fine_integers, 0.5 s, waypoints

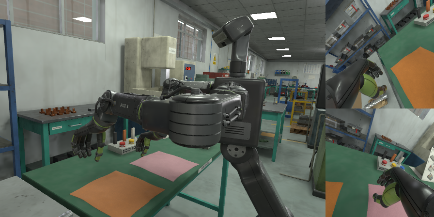R 452 -43 76, 31 9 -95, 77 -61 19, 31, tips 15 24 124, 21 70 125, 4 71 125, -13 71 122, -27 73 109. L 460 339 197, 6 -1 -100, -96 28 -6, 31, tips 15 -24 125, 21 -70 126, 4 -70 125, -12 -70 122, -27 -73 109. Base. Camera 46 900 472, 30 -94 -16, -95 -31 5
45160,-4258,7638,27174,13661,4921,3133,1502,2397,12404,2075,7008,12503,393,7053,12523,-1250,7121,12177,-2743,7286,10936,46034,33862,19687,-18565,24802,-631,3140,1516,-2370,12450,2091,-7006,12563,412,-7014,12536,-1240,-7045,12167,-2722,-7280,10897,0,0,0

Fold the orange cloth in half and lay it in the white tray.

40493,10180,4716,22896,20578,727,3190,1513,2353,12411,2072,7031,12507,396,7074,12530,-1253,7114,12180,-2733,7292,10858,45713,31079,5375,-16736,25874,-925,3116,1515,-2405,12403,2092,-6917,12514,409,-7009,12539,-1243,-7041,12170,-2706,-7334,10910,21,3,-1
